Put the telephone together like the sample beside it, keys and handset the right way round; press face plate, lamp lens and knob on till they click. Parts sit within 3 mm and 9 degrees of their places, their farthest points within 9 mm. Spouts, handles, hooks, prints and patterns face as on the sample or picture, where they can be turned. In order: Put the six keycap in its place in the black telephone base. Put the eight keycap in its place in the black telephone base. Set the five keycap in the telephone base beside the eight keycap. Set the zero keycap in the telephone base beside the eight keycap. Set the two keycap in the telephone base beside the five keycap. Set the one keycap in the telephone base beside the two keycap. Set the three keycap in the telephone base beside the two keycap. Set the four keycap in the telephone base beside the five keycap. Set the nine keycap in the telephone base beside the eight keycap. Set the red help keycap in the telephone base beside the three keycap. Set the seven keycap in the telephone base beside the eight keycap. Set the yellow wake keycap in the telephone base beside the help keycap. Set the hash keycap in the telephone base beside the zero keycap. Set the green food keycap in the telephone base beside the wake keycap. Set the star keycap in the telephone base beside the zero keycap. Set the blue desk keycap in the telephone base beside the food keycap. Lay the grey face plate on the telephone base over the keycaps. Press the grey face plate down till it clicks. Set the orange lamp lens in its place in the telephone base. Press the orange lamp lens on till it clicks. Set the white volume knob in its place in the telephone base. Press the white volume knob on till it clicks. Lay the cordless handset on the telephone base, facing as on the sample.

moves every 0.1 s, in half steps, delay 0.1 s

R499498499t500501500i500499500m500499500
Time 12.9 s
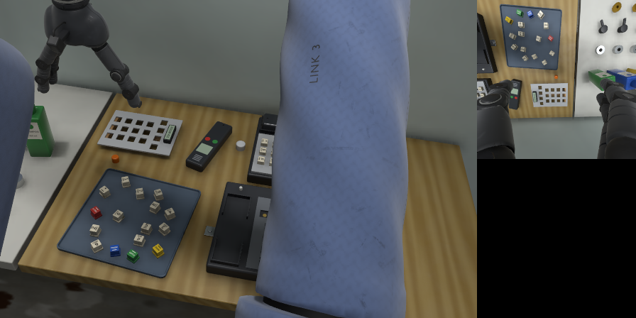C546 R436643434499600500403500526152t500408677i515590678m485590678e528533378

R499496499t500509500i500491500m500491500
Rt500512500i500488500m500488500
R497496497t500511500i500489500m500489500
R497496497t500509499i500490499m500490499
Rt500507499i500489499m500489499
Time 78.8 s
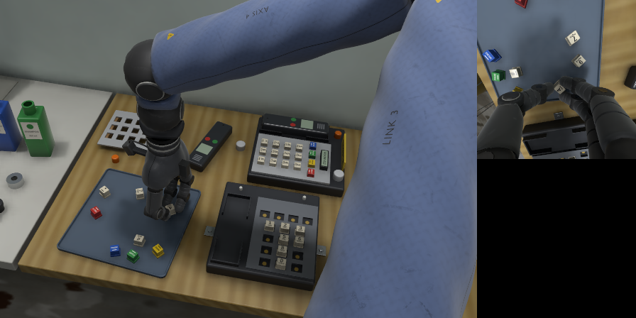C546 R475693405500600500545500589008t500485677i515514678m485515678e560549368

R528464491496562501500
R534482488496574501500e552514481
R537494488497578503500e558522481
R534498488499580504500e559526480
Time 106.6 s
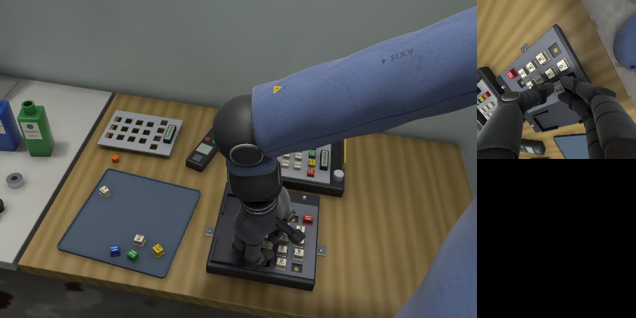C546 R524689381518595524433530432007t500485676i515515678m485513678e593541343

R499502499501488499500e537542497
R499506499e528540503
R496504499
R493500496t500502500i500498500m500500499
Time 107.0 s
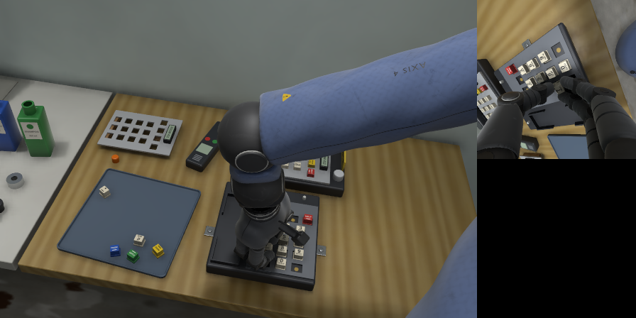C546 R524690381517595526437530429007t500485676i515515678m485513678e597547343

R493496496t500501500i500499500m500500499
Rt500499500i500501500m500501500
Rt500498500i500502500m500503501
Rt500496500i500503500m500504501
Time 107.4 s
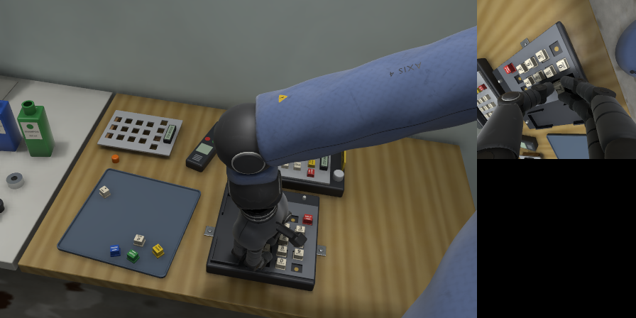C546 R524690381517595526437531429008t500484677i515516678m485514677e596548344

hold
Ri500503500
Ri500501500
hold
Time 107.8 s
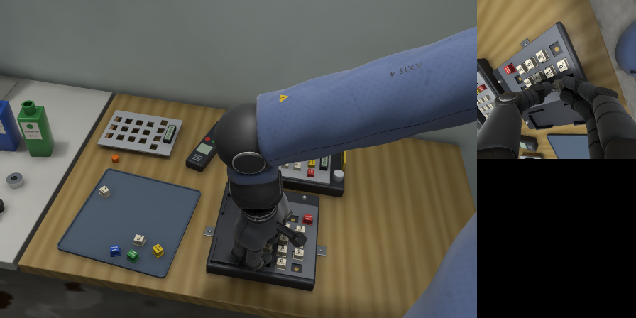C546 R524690381517595526437531429015t500481677i515519678m485517678e596548344

hold
R497496497
R496494499
R496490499t500499500i500499500m500501500
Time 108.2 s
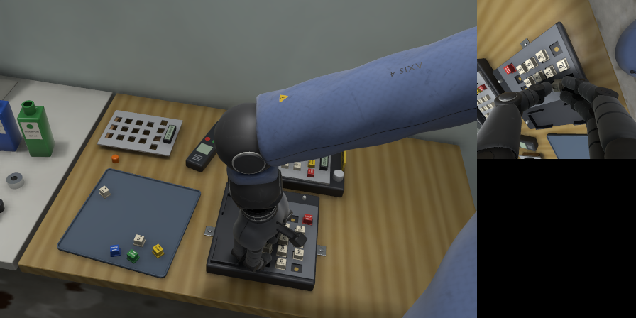C546 R524690380517595526436531429015t500481677i515519678m485518678e596547344

R497480497
R497474497500498500500i500499500
R490478499500496500500i500501500m500501500
R477486500499490501500i500501500
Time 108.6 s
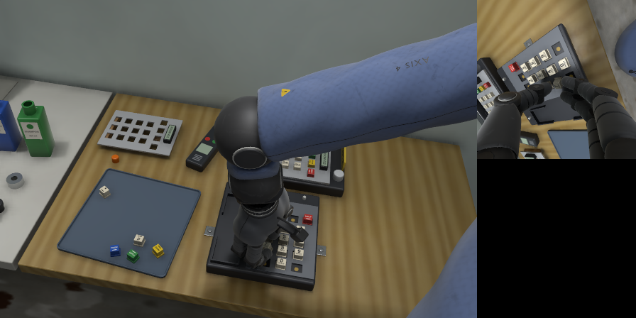C546 R523685380516595526437530428016t500480677i515518678m485518678e597545342

R446492503492476503500
R417494505486462506500e482506521
R393494507482450507500e465506533
R380496508480444506500e452508546
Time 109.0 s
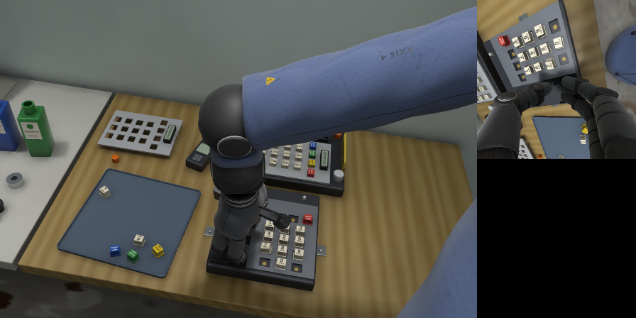C546 R510684381509597522453523415017t500480677i515519678m485519678e593545345

R373498507479442504500e437512556
R373500507477442503500e423512561
R387512507479448502500e417518561
R401524506483454500500e420524559
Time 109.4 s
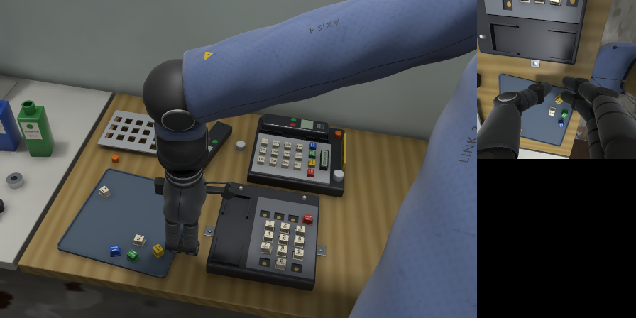C546 R483685383500600507493507400017t500480677i515519678m485519678e577545357

R435526503489470500500e445526541
R466520500494484500500
R489510497
hold
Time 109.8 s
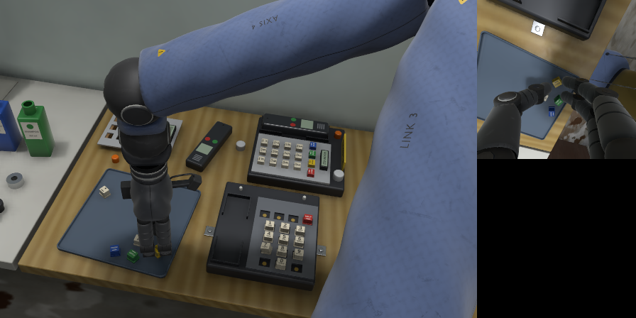C546 R471690383501600499513499401017t500480677i515519678m485519678e563549366

hold
R497498500
hold
hold
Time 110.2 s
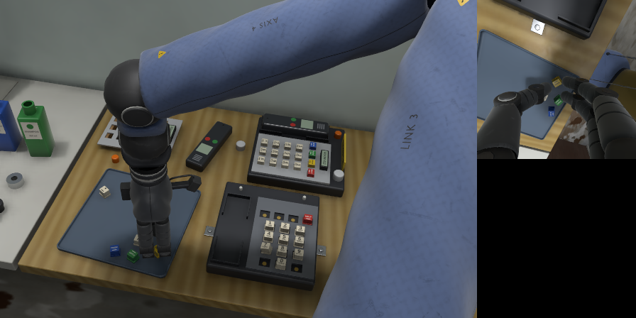C546 R471690383500600500513500401017t500480677i515519678m485519678e563550367

R499490499t500497500i500503500m500503500
R501480499
R510470499t500497500
R527466498
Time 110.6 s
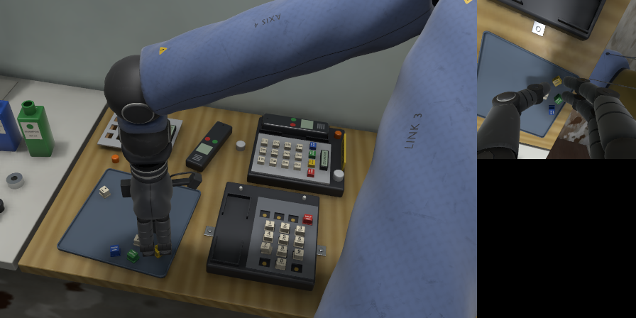C546 R472688383500600500513500401021t500478677i515521678m485521678e564548366

R558474495e559486463
R589488495e582494451
R610496496e597502441
R619498496e603508433
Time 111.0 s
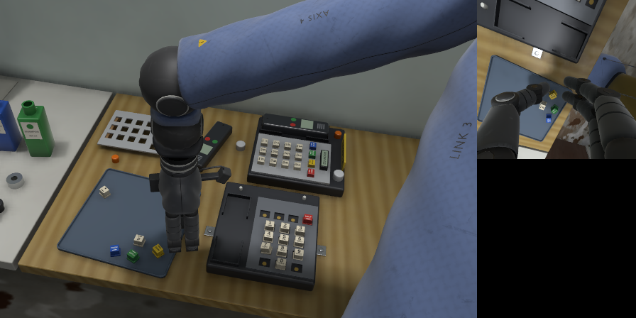C546 R487684383500600500513500401023t500477677i515522678m485522678e575545358

R620498495e601510428
R617498495e596510426
R603498495e577508433
R589498495e565510440
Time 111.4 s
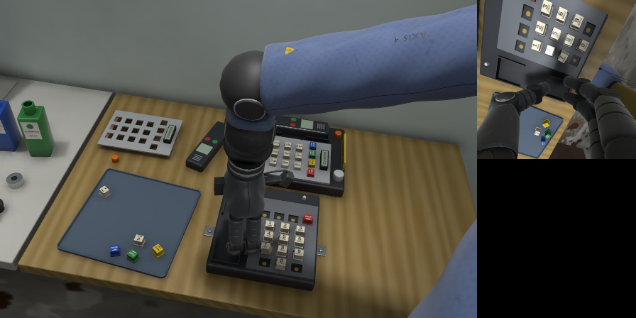C546 R513684382499600500513500401023t500477677i515522678m485522678e597547342

R557498497
R527498498
hold
R499496499
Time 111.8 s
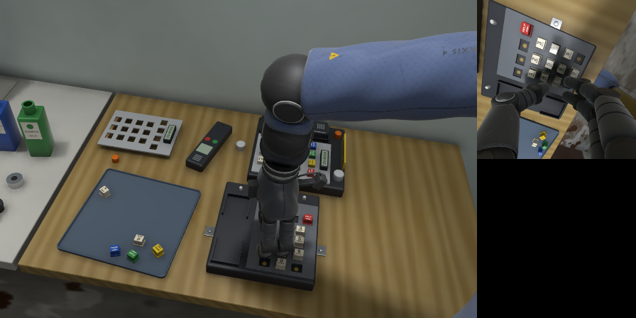C546 R524684382500600500513500401023t500477677i515522678m485522678e607548333

hold
R499498499
R500498497497500500500t500503500i500497500m500497500
R503498491486500497500t500504499i500498500m500497499
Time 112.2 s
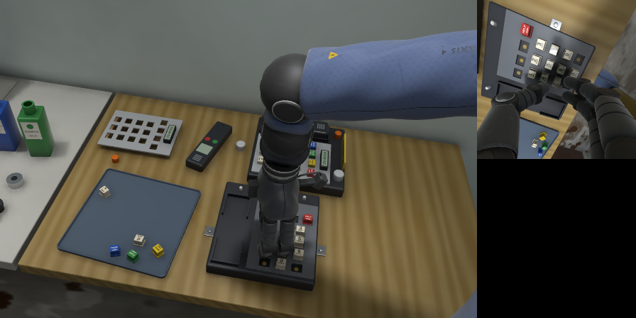C546 R525684382500600500513500401023t500477677i515522678m485522678e607548333

R506500486476500496500t500503500i500497500m500497500
R506500483470500496500t500503499m500498499
R507500482469500495500t500500501m500499500
R504504487480500497500t500499500
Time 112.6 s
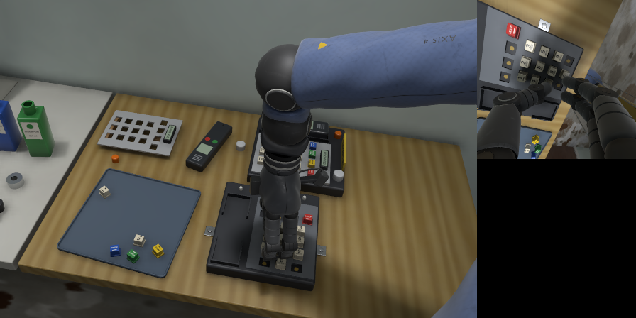C546 R526684378502598482513481403016t500480676i515519678m485519678e604548337

R500506494e492504511
R497504497
R496502499
R497504500
